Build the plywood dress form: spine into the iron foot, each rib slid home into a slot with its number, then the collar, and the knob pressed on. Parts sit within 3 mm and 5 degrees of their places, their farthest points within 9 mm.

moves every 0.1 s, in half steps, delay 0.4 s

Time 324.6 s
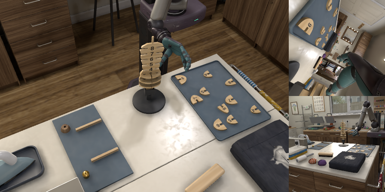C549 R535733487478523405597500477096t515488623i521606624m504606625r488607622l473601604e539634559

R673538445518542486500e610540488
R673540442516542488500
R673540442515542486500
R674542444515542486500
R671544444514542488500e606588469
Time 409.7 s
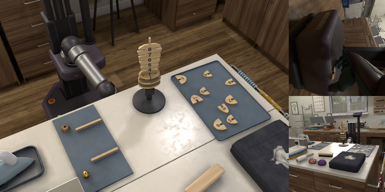C549 R445924597479569569403491479056t514497624i520566625m504569625r487565622l472567610e450817530

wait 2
R497498500500500497500
R497498500501500496500
Ri500499500
R499498499t501512500i500517501m500511501r501516500l500512500
Rt501510499i500517501
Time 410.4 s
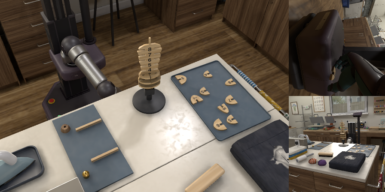C549 R445924597479569569403491479055t514497624i521565624m504569625r487564622l472566610e450817530

Rt500506499m500509500l501512500
Rt500501500r500505499l501508499
Rt500507500i500489500m500495500r500495500l500498499
Rm500489500r500490500l500491500
Rt500506500i500495500m500493500r500494500l500495500
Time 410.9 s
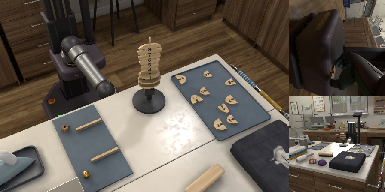C549 R444924597480569569402493479050t515513624i521579625m504578626r488578622l472577610e450816530

Rt500499500m500495500r500495500l500495500
Rt500503500i500497500m500501500r500495500l500495500
Rt501508499i500494499m500500499l500495500
Rt501512498i500493499m500499499
hold
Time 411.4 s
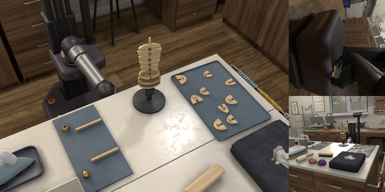C549 R444924597480569569402493479038t515519624i521572626m504571625r488572622l472574609e450816529

Rt501511498i499491498m500497500r500497500l500498500
Rt503510499i499490498l500497500
Rt503508499m500498500r500497500
Rt503507499m500498500r500497500l500497500
Rt503506499i500494499m500498500
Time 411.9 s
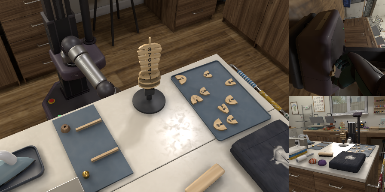C549 R444924597480569570402493479032t513523624i522571626m504570624r488567622l472569609e450816529

Rt503504499l500498500
Rt502502500i500495500r500499500
R500496500t501501500i500498500
R500490500t500501500i500500499m500501500r500501500l500501500
R500486500499500499500t500499500i500502499m500502500r500503500l500503500
R499488501494498497500t500496500i500505500m500505500r500505500l500505500
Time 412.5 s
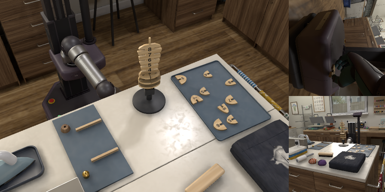C549 R444923597480569570402493479024t513528623i521567625m504566625r488562622l472564609e450816529

R500490503488498495500t501487501i500513501m500513501r500514500l499518500
R499492504480496493500t501476501i500523501m500519501r500528500l500526499
R500492503471494490500t502469501i500531500m500526502r500531501l499526496
R499492504463492488500t501466495i500532494m500531497r500528498l501524490
R500492506457492485500i500520493r500518497l502516491
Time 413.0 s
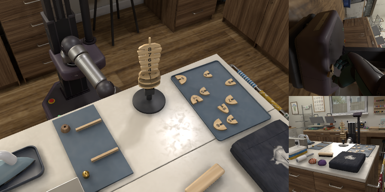C549 R445922597480570568402493479030t513525623i521571625m504570625r488566622l472568609e450815529

R499492507452492484500t501489495i500508495m500515495r500515495e576432568
R499490507451492483500i500505497e580434582
R499490507451490483500i500504497
R500492506451490483500i500504497l499504498
R499492507451490483500t502499500i500504497
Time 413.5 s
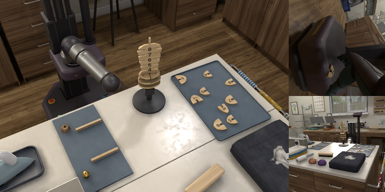C549 R445921597483584551403495476096t515482620i521609623m504609623r488607620l473605602e457807533

R499494507454492483500t500499499i501504497l499504497
R499494507457492485500i501504497l499503498
R499496504465494488500i500504497
R500496503474496490500i500504497
R499500501484498494500i500504497
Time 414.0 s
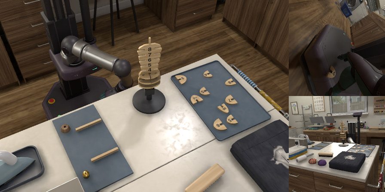C549 R445921597491598520404497471096t516480620i520609623m504614621r488614617l473608599e472796551

R499504501i500504497
R499506501496498499500i500504497
hold
Ri501504497
Ri501504497
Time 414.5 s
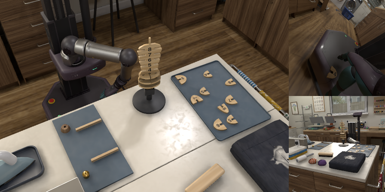C549 R445920597498600500405498468096t515480619i521609623m504614621r488614617l472611598e480792568

hold
Ri500504497
Ri500504497
Ri500504497
R500500500i500504497
Ri500504497
Ri500504497
R499502499i500504497
R501508499
R503514497500498500500
R503518497
R503516497
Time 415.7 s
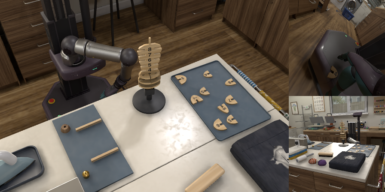C549 R445921597498600499405498468096t515480619i521610623m504614621r488614617l472611598e480793570

Ri501504497
Ri501504497
Ri500504497
Ri500504497
Rt500502501i500499500r500497502l500497502
